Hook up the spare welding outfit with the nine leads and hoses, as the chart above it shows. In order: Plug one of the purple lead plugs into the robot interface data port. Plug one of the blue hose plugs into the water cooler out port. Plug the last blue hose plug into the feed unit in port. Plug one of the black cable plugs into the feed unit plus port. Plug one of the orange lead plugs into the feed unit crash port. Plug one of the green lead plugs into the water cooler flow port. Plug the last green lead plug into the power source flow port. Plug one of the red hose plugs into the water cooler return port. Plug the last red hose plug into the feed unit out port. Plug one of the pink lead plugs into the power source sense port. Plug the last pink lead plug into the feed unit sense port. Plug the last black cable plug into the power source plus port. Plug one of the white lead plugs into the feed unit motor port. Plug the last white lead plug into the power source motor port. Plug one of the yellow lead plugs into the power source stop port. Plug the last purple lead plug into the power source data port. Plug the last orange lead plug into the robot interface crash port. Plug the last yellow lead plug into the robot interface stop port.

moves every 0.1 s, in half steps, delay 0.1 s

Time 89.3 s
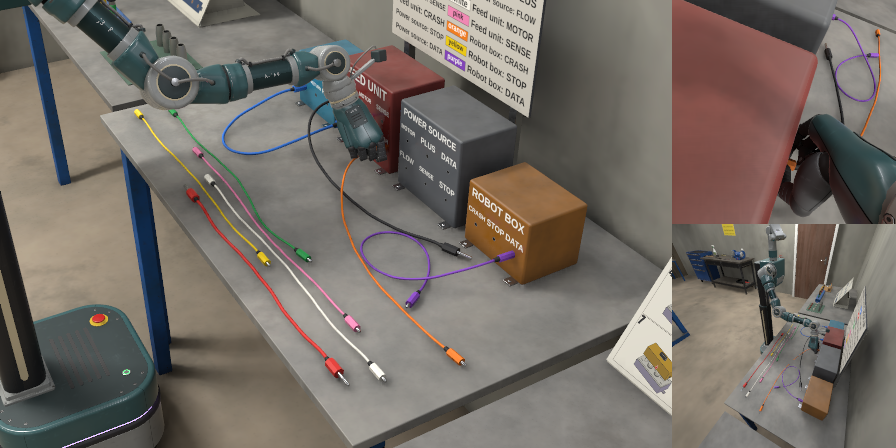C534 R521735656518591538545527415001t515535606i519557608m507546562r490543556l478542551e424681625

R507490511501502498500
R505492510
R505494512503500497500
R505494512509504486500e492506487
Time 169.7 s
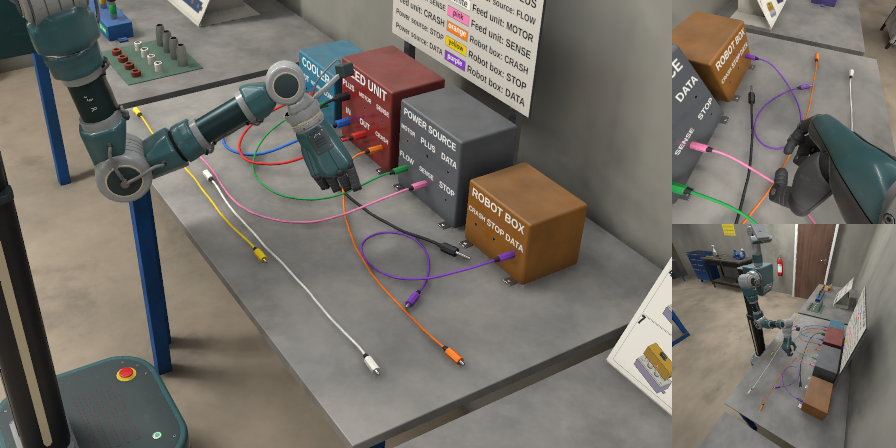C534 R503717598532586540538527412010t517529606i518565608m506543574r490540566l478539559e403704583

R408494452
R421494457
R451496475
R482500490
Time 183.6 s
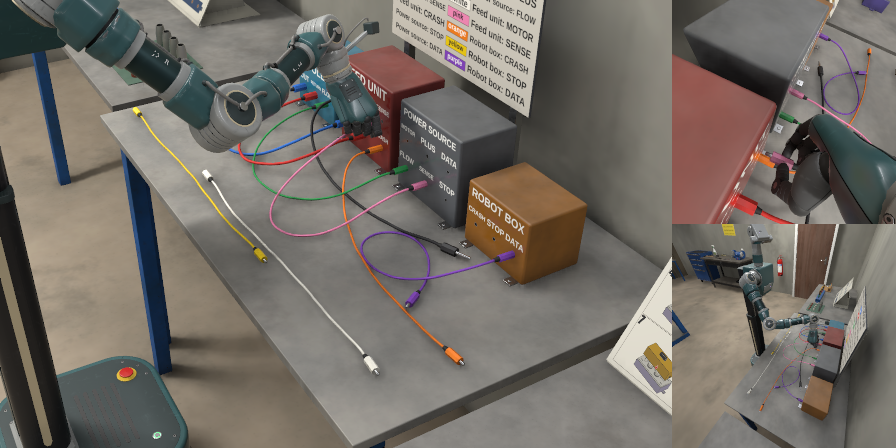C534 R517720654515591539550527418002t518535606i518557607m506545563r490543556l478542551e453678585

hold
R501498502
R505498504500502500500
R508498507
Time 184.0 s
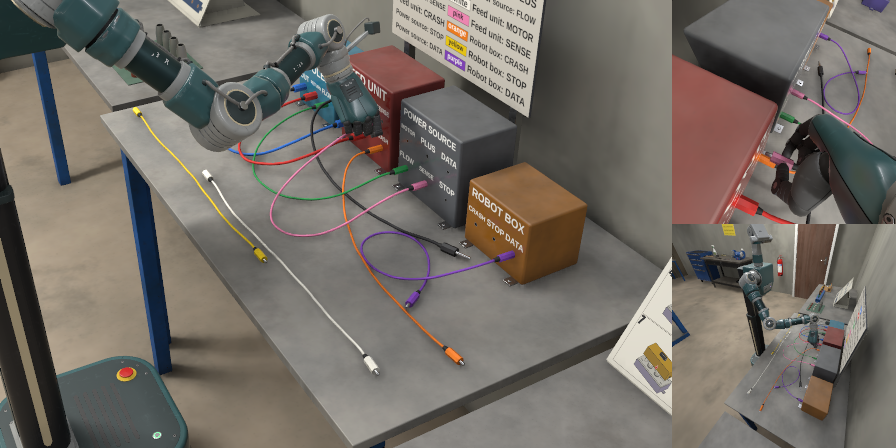C534 R518720654515591539550527418002t518535606i518557607m506545563r490543556l478542551e453678585

R508498507500502500500
R507496506500504500500
R504496507
R506496508500504500500t502512494i502488492
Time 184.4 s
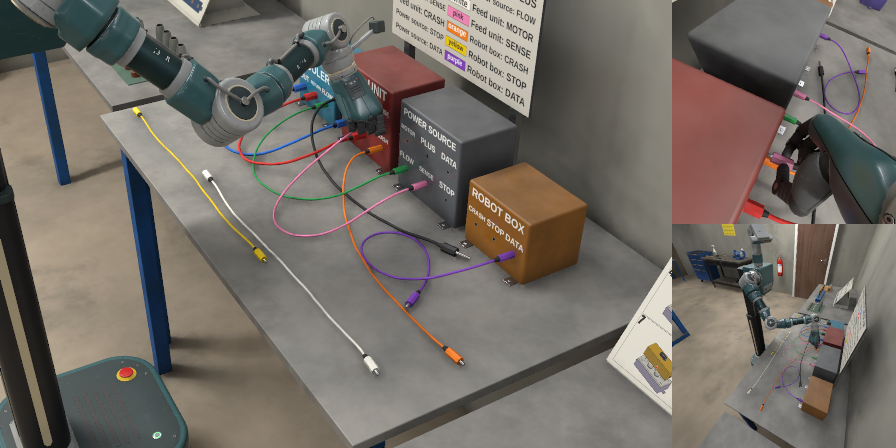C534 R519720655515591539548528417002t517535605i518557607m506545563r490543556l478542551e454677588

R506494508501506498500t503515493i503486491
R507494511501506498500t503517491i502483488
R504494516t504519489i498481485
R503498511500502500500t507521487i503479484
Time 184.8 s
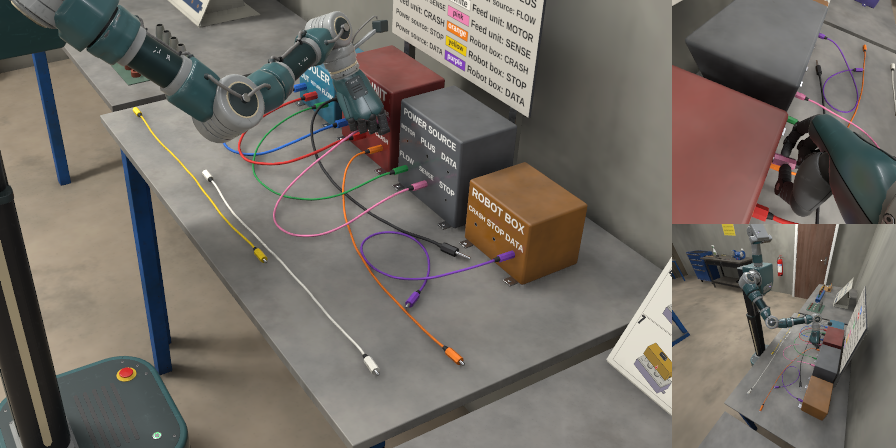C534 R520720656517591538544527415001t514536605i519558607m506545563r490543556l478542551e454676590

R504498507500504500500
R507498506
R509496505501502498500
R509494505501502498500
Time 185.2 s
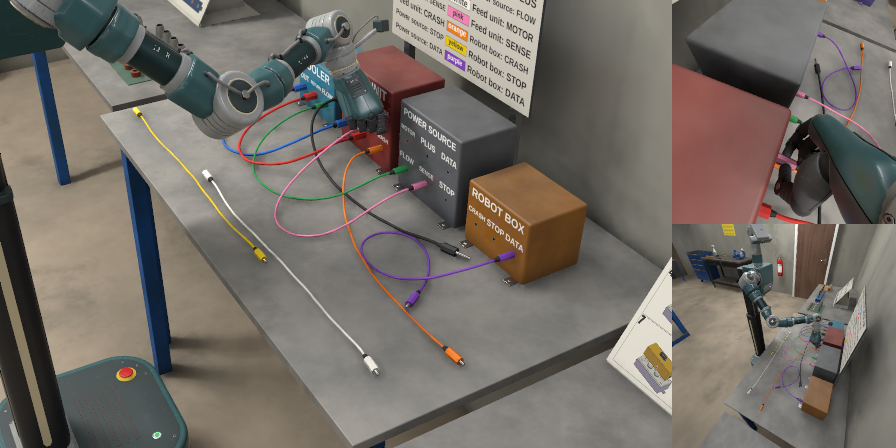C534 R520720656518591538542527414001t515536605i518558607m506545563r490543556l478542551e454676592

R510492507
hold
R508496509
hold
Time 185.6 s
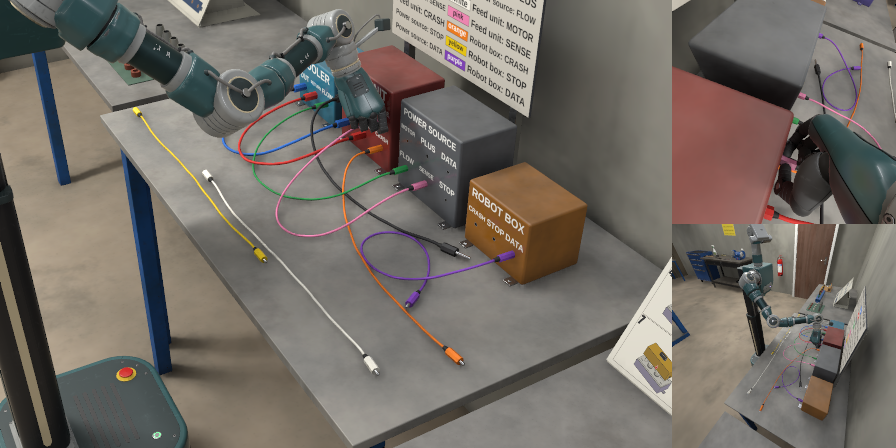C534 R521720657518591537542527413000t515536605i518558607m506545563r490543556l478542551e454675593

hold
R499498502t506516492i504483489
R498498501500500500500t502506498i501494497
Rt500499500i500501500
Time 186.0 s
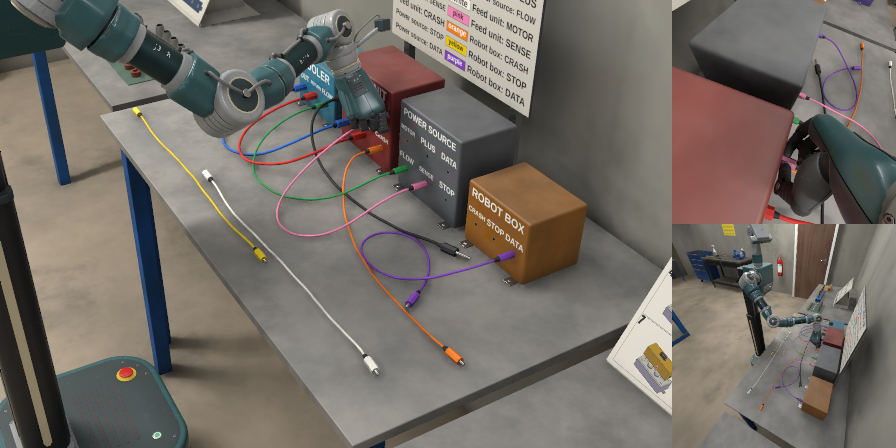C534 R521720657518591538542527413001t516536605i518558607m506545563r490543556l478542551e454676593

R498496499t500499500
R494476492t500498500i500501500
R487456480498496501500t500497501i500502500
R479456458493480508500t500495500i499505499m500499502r500499501l500499501
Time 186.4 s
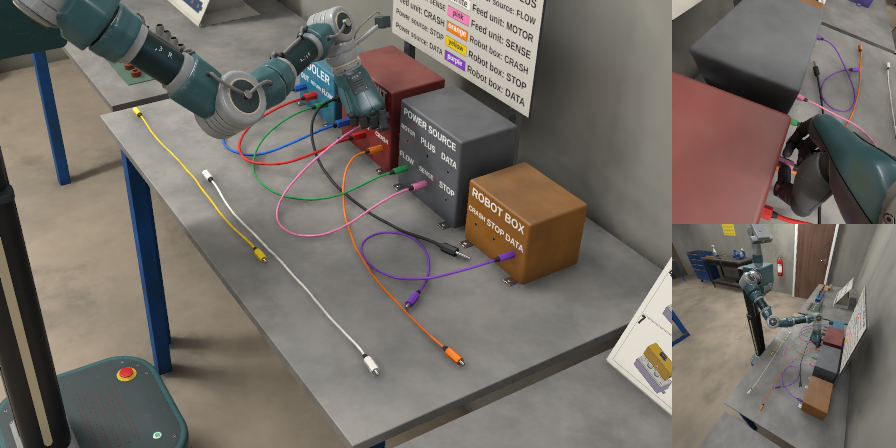C534 R521716656518591537542527414003t515534605i518560608m506545563r490543556l478542551e455676592

R472470439488462513500t501496501i499505500m500499505r500499502e516492427
R473484431485456514500t502497500m500498507r500498506l501498505
R476494432483454516500t502499501m500499507r500499504l500499504
R484502437481454515500m500500506r500499507l501498506
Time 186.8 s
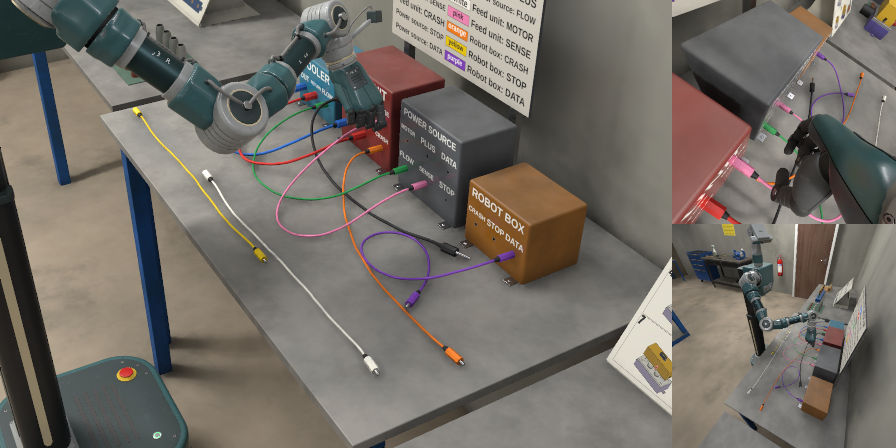C534 R515711641498595530564524427010t517529606i518565608m506543570r490541560l478540555e457674574

R491504439480454513500m500501504r500499505
R501508440480454511500l501499504
R507510442480454511500
R513512443479454508500m500500501r500500501
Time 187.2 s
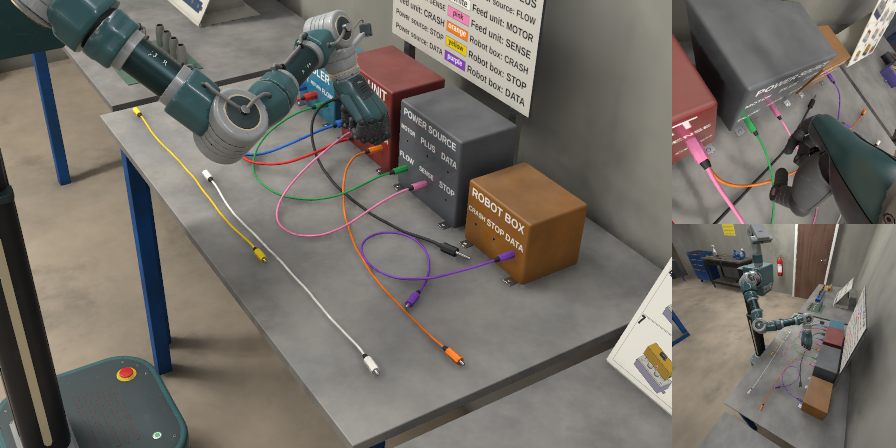C534 R514713627483598512584521449010t517529606i517565608m507544573r490540565l479539559e458670562

R518512447477454506500
R521514450478456504500
R525514453477456501500e509474471
R526516454477456499500
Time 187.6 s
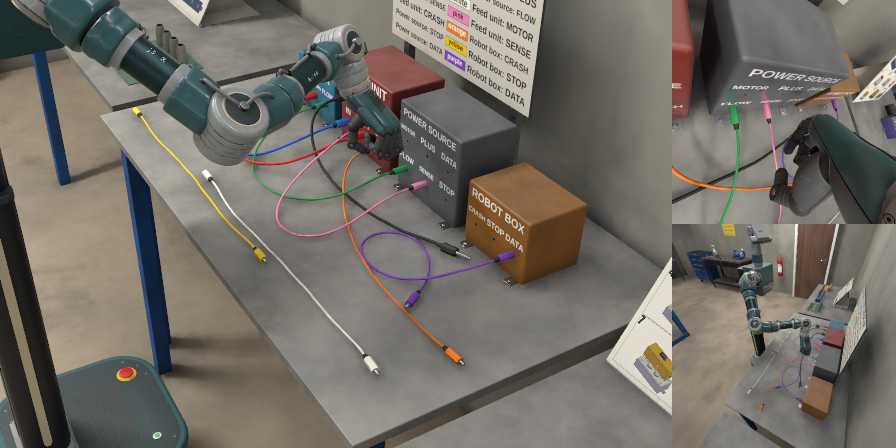C534 R518716617479597491595518473010t517529606i517565608m507544574r490540566l479539560e459667557

R526516456478454498500
R525516453476454497500
R525514453476456495500
R526514454477456493500
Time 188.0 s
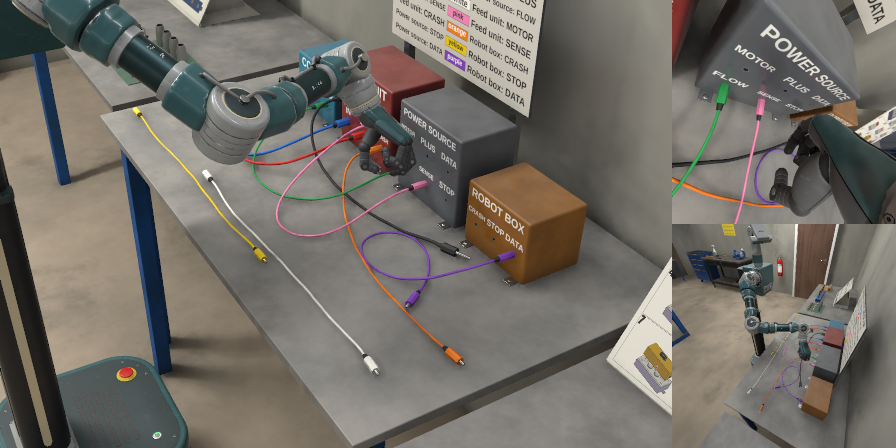C534 R525720604489593466599514506010t517529606i517565608m507544574r490540566l479539560e460662550

R526516454478456491500
R528518454478456489500
R530518455479456487500
R535518454481454486500
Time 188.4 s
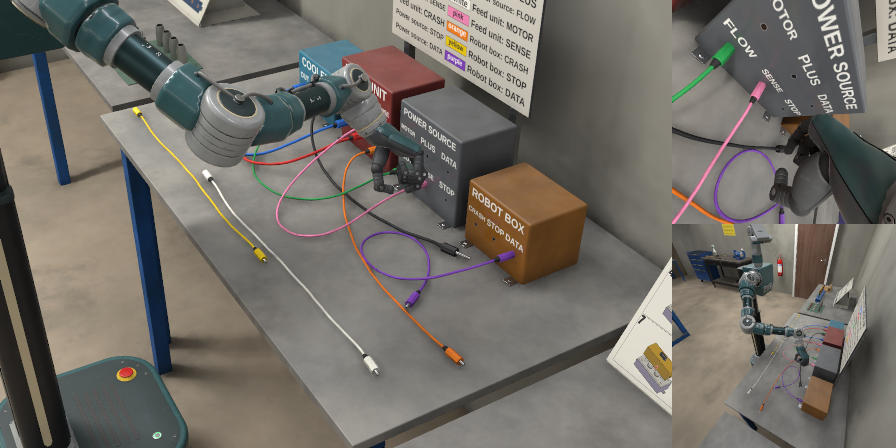C534 R531723595507587451594511532010t517529606i517565608m507544574r490540566l479539560e458660545

R539518455482454484500
R546518459482456482500
R554520466485456481500
R560524468485456481500e499496496
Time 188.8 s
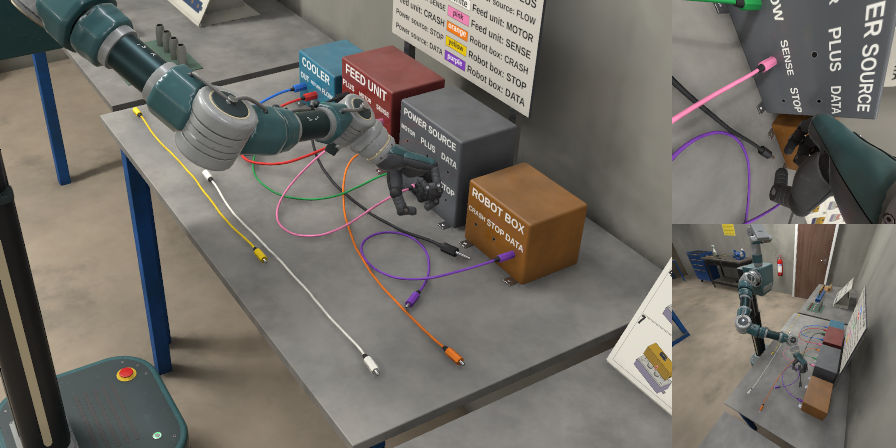C534 R544728585537576447577507563010t517529606i517565608m507544574r490540566l479539560e456657538

R559530472487460480500e501504504
R539534482492472485500
R514536494496484493500
R502522499
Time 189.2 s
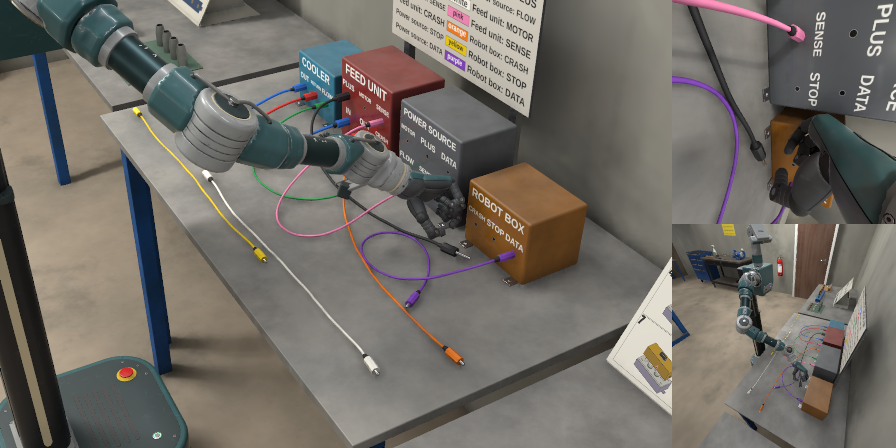C534 R553734581555568451563505577010t517529606i517565608m507544574r490540566l479539560e456658539

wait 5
R498496501
hold
hold
hold
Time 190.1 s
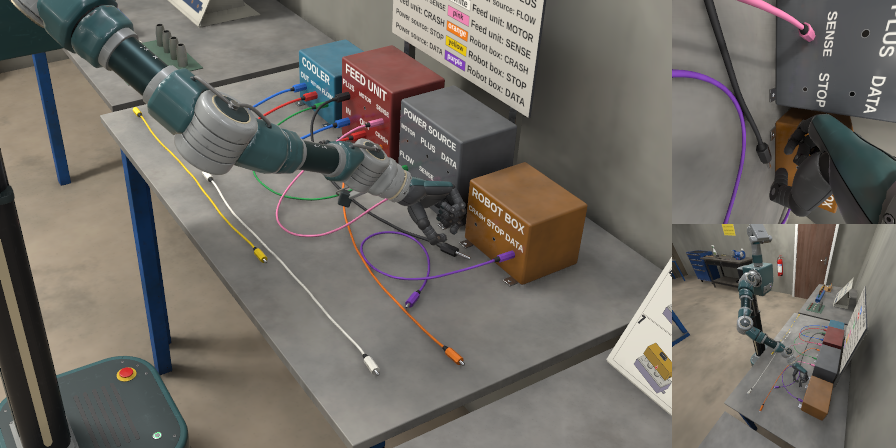C534 R554736581556567451562505578010t517529606i517565608m507544574r490540566l479539560e456660540

R496510507500502500500t500496500i500504500
R495524511498504499500
R493532510498504501500t500496500
R494530505
R496524501
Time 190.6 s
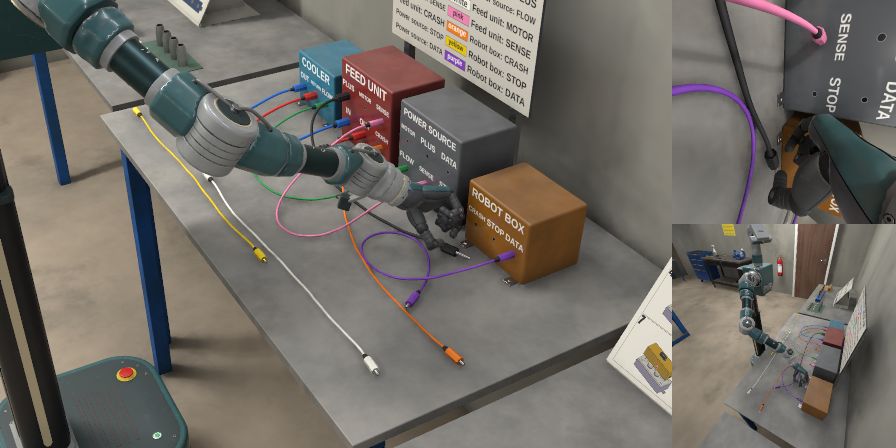C534 R553740582554567450564506577016t517526606i517569608m507544574r490540566l479539560e456663543

R496518499
hold
hold
hold
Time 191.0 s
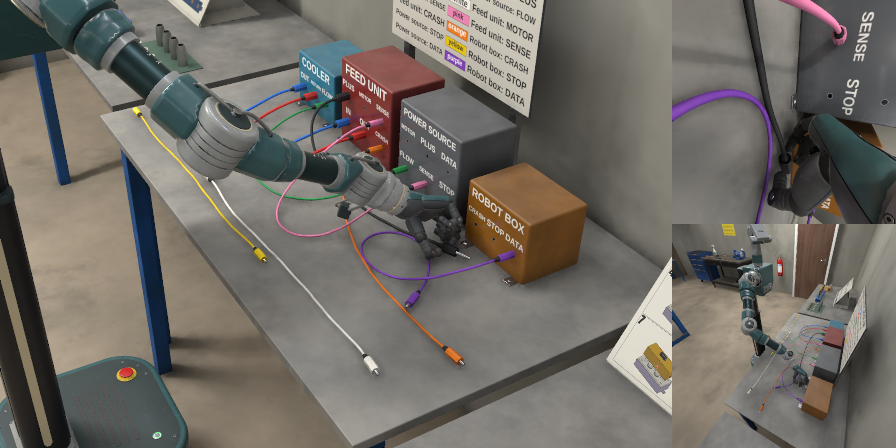C534 R553745582554567450564506577017t517525606i517569608m507544574r490540566l479539560e455665546

R498498501t500505500i500495500
hold
Ri500495500
Ri500495500
Rt500501500i500495500
